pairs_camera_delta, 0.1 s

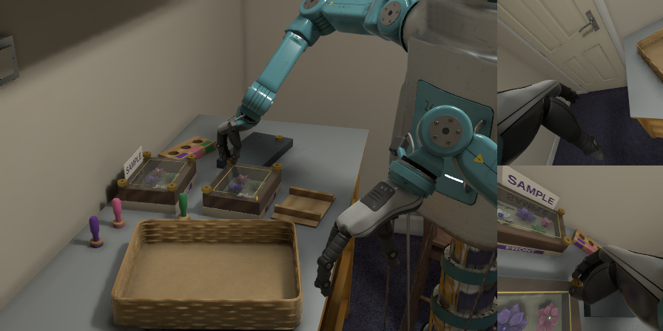R -50 -20 1677, 0 91 41, -61 -32 72, 15, tips 14 32 124, 24 60 125, 5 64 125. L 153 148 849, 1 91 42, 90 -18 39, 96, tips 15 12 123, 21 -106 124, 4 -106 125. Base. Camera 1547, -1 -91 -42

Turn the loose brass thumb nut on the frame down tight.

R: position x=-1 y=-1 z=+0 rotation rx=+0.6 ry=+20.5 rz=+9.4 grip=-15 thumb thumb_x=+5 thumb_y=+27 thumb_z=-11 index index_x=-2 index_y=-12 index_z=-5 middle middle_x=+0 middle_y=-13 middle_z=-6 | L: position x=+0 y=+0 z=+0 | base forward=+0 left=+0 turn_left=+0.0
